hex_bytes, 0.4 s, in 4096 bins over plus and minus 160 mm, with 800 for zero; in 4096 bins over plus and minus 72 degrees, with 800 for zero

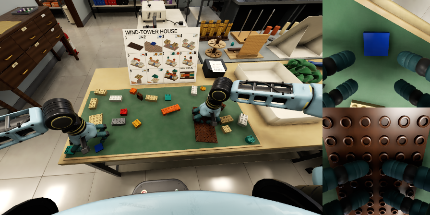R 212 526 301, 0 100 1, -100 0 8, 12, tips 19 -14 109, 19 14 109, -19 15 109, -19 -15 109. L -280 499 180, 0 100 0, -86 0 -52, 40, tips 19 28 113, 19 -28 113, -19 -28 113, -19 28 113. Base. Head -4 54. Camera 536, 0 81 59, 100 0 0

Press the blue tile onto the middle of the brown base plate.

813821739801800838FFF8007E481580083082280082B81F8007DC820800800800800800800A2E800800800800800800800800800800800800800800800800800
